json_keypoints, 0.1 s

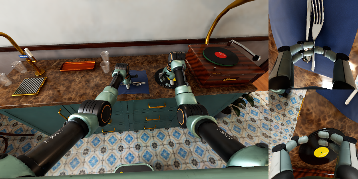R 652 -243 972, 11 4 -99, 85 51 11, 24, tips 0 -21 129, 12 20 130, -12 20 130. L 704 15 915, 32 -14 -94, -94 1 -33, 0, tips 0 10 129, 12 -7 131, -12 -7 131. Base. Camera 132 -4 1559, 62 -2 -78, -4 -100 0
{"right": {"points": [639.0, -247.9, 1091.4, 633.1, -254.6, 969.7, 670.6, -232.2, 974.6], "thumb": [0.0, -21.1, 129.4], "index": [11.5, 19.8, 130.4], "middle": [-11.5, 20.1, 130.3]}, "left": {"points": [665.4, 31.7, 1027.2, 694.7, 14.8, 911.6, 713.9, 14.6, 918.3], "thumb": [0.0, 10.1, 129.3], "index": [11.5, -7.3, 131.2], "middle": [-11.5, -7.4, 131.1]}, "base": [0.0, 0.0, 0.000]}

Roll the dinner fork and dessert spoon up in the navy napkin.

{"right": {"points": [639.1, -248.0, 1091.3, 633.3, -254.6, 969.7, 670.6, -232.3, 974.5], "index": [11.5, 19.9, 130.3], "middle": [-11.5, 20.2, 130.3]}, "left": {"points": [665.6, 31.7, 1027.5, 693.7, 14.7, 911.5, 715.3, 14.6, 919.0], "thumb": [0.0, 12.1, 129.3], "index": [11.5, -9.3, 131.2], "middle": [-11.5, -9.4, 131.1]}, "base": [0.1, 0.1, 0.000]}
